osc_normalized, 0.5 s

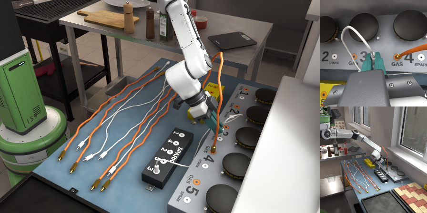R 988 -9 83, 61 11 -78, 17 -99 0, 11. Base. Camera 1153 -726 721, -37 70 -61, 88 48 1

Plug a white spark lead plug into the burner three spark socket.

[-0.012, 0.009, -0.056, 0.000, 0.000, 0.000, 1.00, 0.000, 0.000, 0.000]
